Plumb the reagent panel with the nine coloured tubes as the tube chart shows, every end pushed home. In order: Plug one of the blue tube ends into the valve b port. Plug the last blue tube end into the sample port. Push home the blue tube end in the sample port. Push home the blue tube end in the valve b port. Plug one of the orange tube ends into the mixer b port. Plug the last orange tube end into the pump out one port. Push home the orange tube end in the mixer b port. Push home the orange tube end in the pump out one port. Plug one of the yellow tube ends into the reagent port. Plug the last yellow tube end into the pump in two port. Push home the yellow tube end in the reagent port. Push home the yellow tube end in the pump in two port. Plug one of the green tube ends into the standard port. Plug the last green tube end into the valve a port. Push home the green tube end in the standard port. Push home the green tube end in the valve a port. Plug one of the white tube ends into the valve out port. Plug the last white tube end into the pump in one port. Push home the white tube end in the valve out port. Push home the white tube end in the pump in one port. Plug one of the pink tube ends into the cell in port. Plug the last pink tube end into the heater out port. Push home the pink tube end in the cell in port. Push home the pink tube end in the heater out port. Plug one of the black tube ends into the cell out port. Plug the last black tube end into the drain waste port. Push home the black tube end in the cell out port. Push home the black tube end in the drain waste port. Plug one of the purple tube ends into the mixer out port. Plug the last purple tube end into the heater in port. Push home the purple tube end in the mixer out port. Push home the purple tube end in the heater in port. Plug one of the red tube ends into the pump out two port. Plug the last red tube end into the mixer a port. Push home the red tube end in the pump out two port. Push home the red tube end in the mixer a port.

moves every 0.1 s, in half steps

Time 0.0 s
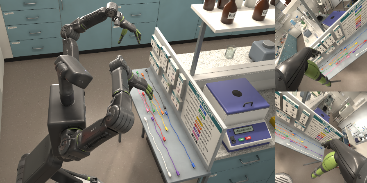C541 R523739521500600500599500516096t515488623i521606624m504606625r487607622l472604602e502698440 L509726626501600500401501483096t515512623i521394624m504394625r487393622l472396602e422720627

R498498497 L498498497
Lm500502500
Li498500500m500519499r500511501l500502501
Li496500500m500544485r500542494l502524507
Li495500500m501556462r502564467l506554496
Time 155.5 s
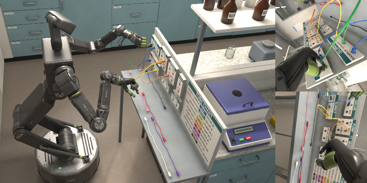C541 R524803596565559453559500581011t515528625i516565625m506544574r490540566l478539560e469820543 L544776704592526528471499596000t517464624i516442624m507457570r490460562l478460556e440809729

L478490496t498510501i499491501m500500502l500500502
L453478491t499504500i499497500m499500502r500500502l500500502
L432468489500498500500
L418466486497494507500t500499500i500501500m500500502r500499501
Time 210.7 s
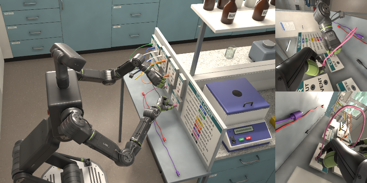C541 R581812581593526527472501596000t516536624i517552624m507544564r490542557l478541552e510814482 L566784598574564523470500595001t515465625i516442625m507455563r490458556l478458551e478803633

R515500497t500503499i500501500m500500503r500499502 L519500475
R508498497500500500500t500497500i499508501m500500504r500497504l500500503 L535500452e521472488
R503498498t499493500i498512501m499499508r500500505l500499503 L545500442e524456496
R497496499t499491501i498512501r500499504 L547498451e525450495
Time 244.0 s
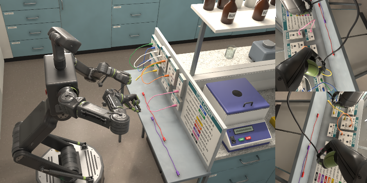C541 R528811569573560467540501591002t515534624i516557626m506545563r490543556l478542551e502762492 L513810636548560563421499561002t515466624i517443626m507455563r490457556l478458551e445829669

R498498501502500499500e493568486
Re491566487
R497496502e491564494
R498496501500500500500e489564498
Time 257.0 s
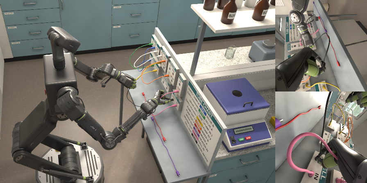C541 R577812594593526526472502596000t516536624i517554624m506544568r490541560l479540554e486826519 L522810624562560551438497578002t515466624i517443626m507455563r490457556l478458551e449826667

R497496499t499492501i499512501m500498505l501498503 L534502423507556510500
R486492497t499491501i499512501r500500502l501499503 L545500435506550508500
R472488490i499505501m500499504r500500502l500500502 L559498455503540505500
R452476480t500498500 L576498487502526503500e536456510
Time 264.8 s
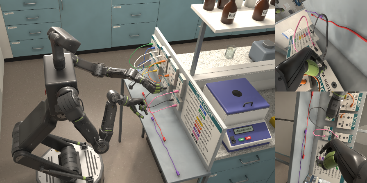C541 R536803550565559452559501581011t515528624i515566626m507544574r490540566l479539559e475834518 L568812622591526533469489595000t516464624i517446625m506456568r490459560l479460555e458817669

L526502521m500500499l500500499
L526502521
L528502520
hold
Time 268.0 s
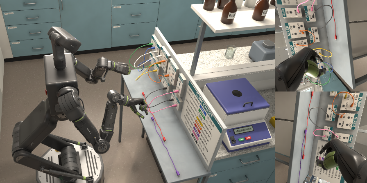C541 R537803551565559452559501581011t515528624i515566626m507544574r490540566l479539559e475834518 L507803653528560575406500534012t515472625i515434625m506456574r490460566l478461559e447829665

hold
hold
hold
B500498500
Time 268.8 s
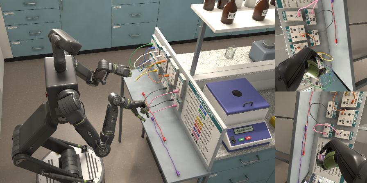C541 R539803542565559452559501581011t515528624i515566626m507544574r490540566l479539559e477834511 L509803644527559576406500534012t515472625i515434625m506456574r490460566l478461559e449829658

B501455500
B501448500
B501443500
B501439500
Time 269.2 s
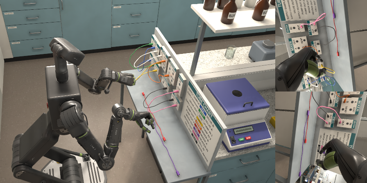C541 R546803520565559452559501581011t515528624i515566626m507544574r490540566l479539559e484834490 L516803622527559576406500534012t515472625i515434625m506456574r490460566l478461559e455829637

B501438500
B501437500
B501438500
B502441500
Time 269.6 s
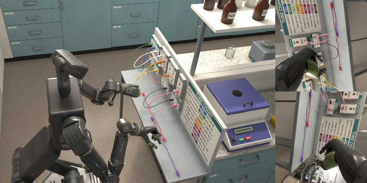C541 R554803494565559452559501581011t515528624i515566626m507544574r490540566l479539559e491834465 L524803596527559576406500534012t515472625i515434625m506456574r490460566l478461559e463829611

B502445500
B501451500
B500458500
B501466500
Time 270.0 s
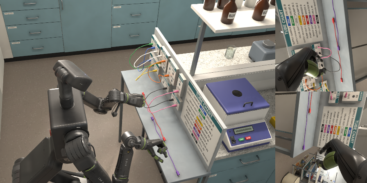C541 R560804474565559452559501581011t515528624i515566626m507544574r490540566l479539559e498834444 L530803576527559576406500534012t515472625i515434625m506456574r490460566l478461559e469829591

B501475500
B500485500
hold
hold
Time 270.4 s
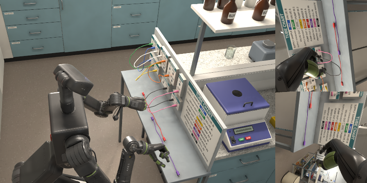C541 R561804469565559452559501581011t515528624i515566626m507544574r490540566l479539559e500834437 L532803571527559576406500534012t515472625i515434625m506456574r490460566l478461559e471829584

hold
hold
hold
hold
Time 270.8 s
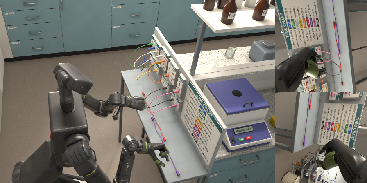C541 R561804470565559452559501581011t515528624i515566626m507544574r490540566l479539559e500834437 L532803572527559576406500534012t515472625i515434625m506456574r490460566l478461559e471829584

hold
hold
R501500502500502500500 L498502501500498500500t500498500i500501500
R516510506500514500500 L504522502500492500500t500496499i500503499
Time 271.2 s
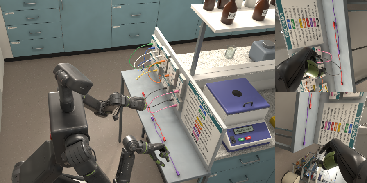C541 R562804469564559451560501580011t515528624i515566626m507544574r490540566l479539559e500834437 L532803571526559576405500533011t515471625i515435625m506456574r490460566l478461559e471829584

R533522513502526499500 L510546500500482500500t501492498i501508498m500500498r500499498l501499498
R551534521502538499500 L516568501500474500500t501500500i500501500m500500501r500499500l501500500
R560542524501546497500 L521580502499468498500t500502501m500500501l500500501
R563544525501548497500 L531578506499466496500r500500501
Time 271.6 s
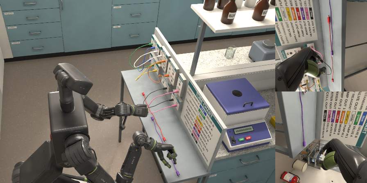C541 R573812473547559435581500559011t515528624i515566626m507544574r490540566l479539559e502834445 L535819572510559580401500513008t515469624i515437625m507456574r490459566l479461559e467834581

R562542523501548497500 L539566507500464493500
R555536520501542497500 L552546513500462490500
R543528517501532497500 L564530519501460487500
R523514509501518497500 L564516519500464486500
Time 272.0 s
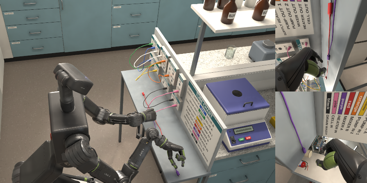C541 R583820476528559424594499533011t515528624i515566626m507544574r490540566l479539559e506831457 L547829575491559580402507484009t515470625i515436625m507456574r490459566l478461560e470834573

L553506514501472487500
R497498499 L530500508502484492500
R497498499500500500500
R497498499 L498496501
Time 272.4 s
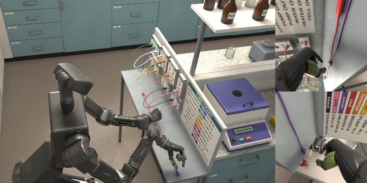C541 R583820476527559424595498532011t515528624i515566626m507544574r490540566l479539559e506831459 L552829577486559580404512474009t515470625i515436625m507456574r490459566l478461560e476831569

hold
hold
R498520501 L497516499498504501500
R498542504501500502500 L496530498497506502500e487508509
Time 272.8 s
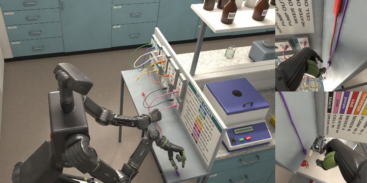C541 R583823476527559424595499532011t515528624i515566626m507544574r490540566l479539559e505831458 L552832577487559579404511475009t515470625i515436625m507456574r490459566l478461560e475831569

R496554505 L496532498
R497554507500502500500 L497522499498500504500
R498548504 L497514499496494512500
R498534501e497504485 L497506499495488518500
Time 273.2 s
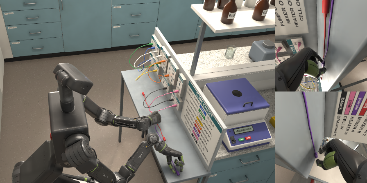C541 R583834477526559423595499532011t515528624i515566626m507544574r490540566l479539559e501835457 L552837577481560578404505473009t515470625i515436625m507456574r490459566l478461560e474832569

R500520500e508496480 L497502499496490512500
R499512498e509496484
Re504498492
L497496499
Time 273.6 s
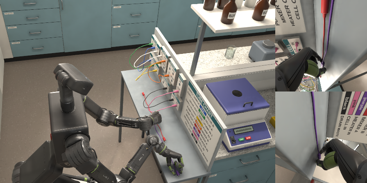C541 R583837477526559423595499532011t515528624i515566626m507544574r490540566l479539559e502834454 L551837576477560576405501470009t515470625i515436625m507456574r490459566l478461560e477830567

hold
R498498501
Rt500505500i501493500 L500498500500502500500t500493499i500504500
R500498500 L500498500500506500500
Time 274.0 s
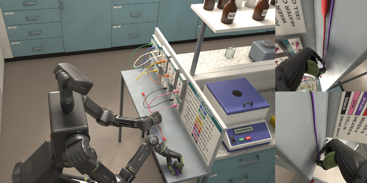C541 R583837477526559424595499532008t515530624i515563626m507544574r490540566l479539559e502834454 L552837576477560576404501471005t515467624i515437625m507456574r490459566l478461560e477830567

R502498499500502500500t500505500i501493500 L500498500500510500500t500494500i501505500
Rt500505500i501493500 L500498500500508500500t500496500i501505500
Rt500499500 Lt501497499i501505499m500500499l501500499
Rt500504499i500494498m500500499 Lt501491497i501510497m500500497r500500497l501499498
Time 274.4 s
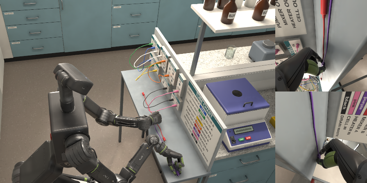C541 R584837477526559423595499531004t515532625i516558627m507544575r490540566l479539559e502834454 L552837576481560577403501475002t515465625i516440626m507456574r490459566l479461559e476831568

Rt501510497i501490496m500500497r500500497l500501498 Lt501487496i502514496l501500497
Rt502515495i502488494l501500497 Li502513496m500500497
Ri502489495m500500497l501501497 Lt501487496m500500497r500500497l500500497
Rt502515495i502487495m500500497r500500497l501501497 Lt502487496i502513495m500500497
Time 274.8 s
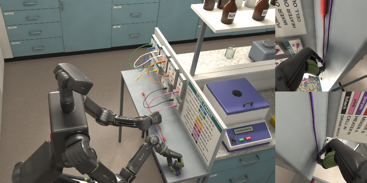C541 R584837477525559423595499531002t515534624i516557625m507544571r490540563l479539557e502834454 L552837576481560577403501475001t515464624i516441626m507456570r490459562l479461556e476831568

Rm500500497 Lt502486496i502514495m500500497r500500497l501499498
Rt501513496m500500497r500500497l500500498 Lm500500497r500500497l501499498
R497496499m500500497r500500497l500500498 L497496499500502500500t502486495m500500497l500499498
R497490499500498500500 L494484499500508500500m500500497r500499497l500500498
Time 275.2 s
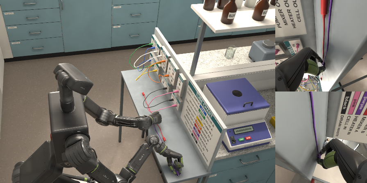C541 R584837477526559423595499531002t515534624i516557625m507544568r490540559l479540554e502834454 L552836576482560578403500477001t515464625i516441626m507456567r490459559l479460553e476831568

R494482499500494500500m500500497r500501497l500501498 L491470497500516500500m500500497l500500498
R487468499500484500500 L483452492500530500500
R480460499500476500500m500500497l500501498e503496462 L478444489500538500500m500499497r499499498l500499499
R480458499500470500500m500500497r499501499e506494455 L482462491500528500500
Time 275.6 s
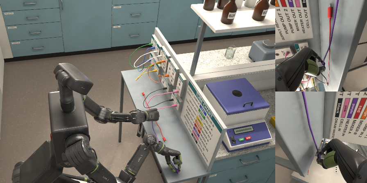C541 R582831477534559427591499541002t515534624i516557625m507544565r491541557l479541552e502834450 L550828575497560580400501496001t515464624i516441626m507455564r490458557l479460552e473832574

R483462500500472500500 L493486497
R490478500500482500500
Rm500501499r500501499
R497498499
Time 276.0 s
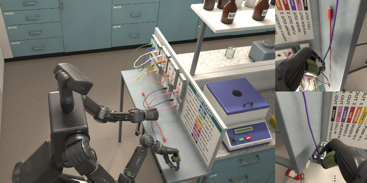C541 R580827477544559432585499553002t515534624i516557625m507545563r490542556l478541551e502834444 L550826575500560580400500500001t515464624i516441626m507455562r490458556l478459551e472832575

hold
hold
hold
hold
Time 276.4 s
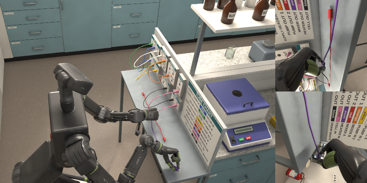C541 R580827477543559432585499553002t515534624i516557625m507545562r490542556l478541551e502834444 L549826575500560580400500500001t515464624i516441626m507455562r490458556l478459551e472832575

hold
R483470500498494501500 L486486490500506500500
R465440502499488503500 L475474481500512500500
R452418504499480503500 L468462471501520502500
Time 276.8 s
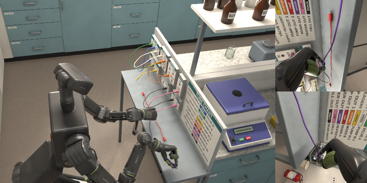C541 R575819478547559434581500558002t515534624i516557625m507545562r490542556l478541551e504833444 L547823572505560580400500506001t515464624i516441626m507455562r490458556l478459551e471832575

R448412509498472501500 L467450462499528503500
R449418518498460501500 L473432450499538503500
R454428524498452501500 L482418442501546502500
R459434528498444501500 L489408437500552500500
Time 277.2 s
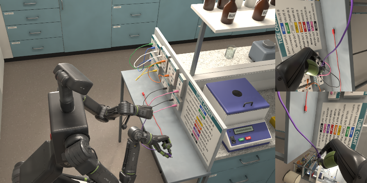C541 R566802483564559451559502580002t515534624i516557625m507545562r490542556l478541551e508829444 L543808560528560575407499536001t515464624i516441626m507455562r490458556l478459551e474830575

R464438529500442500500 L490406439500554500500e549462493
R468446527501448502500 L492416445500550500500e548456499
R473456521501458502500 L492432457500540500500e544454511
R485474513500476500500 L496460476498522501500e528468512
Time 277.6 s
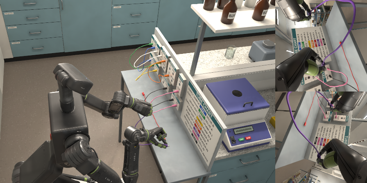C541 R561792489577560476528502596002t515534624i516557625m507545562r490542556l478541551e513825443 L542792549551560562423499564001t515464624i516441626m507455562r490458556l478459551e484821575

R495490506500492500500
hold
hold
R497498499 L497498499
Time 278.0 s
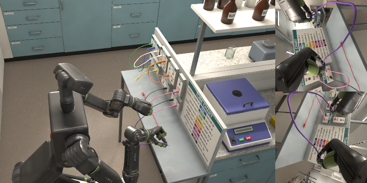C541 R560792489577560478527502596002t515534624i516557625m507545562r490542556l478541551e513825443 L543791549551561561424499565001t515464624i516441626m507455562r490458556l478459551e486820575

hold
B500506500
B500517500
B500529500
